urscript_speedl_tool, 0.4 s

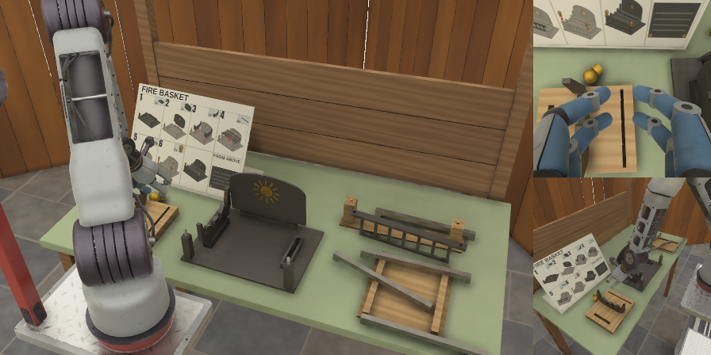R -342 918 1224, 20 86 47, 92 0 -39, 25, tips 19 -20 146, 18 20 146, -18 21 146, -18 -20 146. Base. Camera 1057, -2 59 81, 100 4 0

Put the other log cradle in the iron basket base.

speedl(in_tool([-0.050, -0.171, 0.023, 0.01, 0.04, -0.01]), a=5)
rq_move(204)
set_thumb([0.000, 0.000, 0.000])
set_index([0.000, 0.000, 0.000])
set_middle([0.000, 0.000, 0.000])
set_ring([0.000, 0.000, 0.000])
set_base([0.000, 0.000, 0.000])
